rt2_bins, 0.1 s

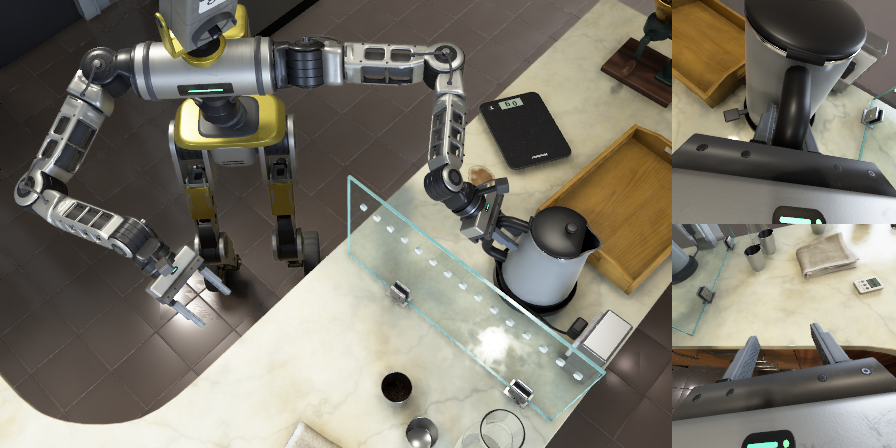R 557 10 133, 47 67 -58, 82 -58 0, 71. L 443 636 139, 32 74 -59, 92 -40 -1, 23. Camera 1080 254 1334, -50 1 -86, 5 100 -2

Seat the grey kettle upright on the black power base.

0 128 128 128 128 128 128 89 128 128 127 122 131 128 108
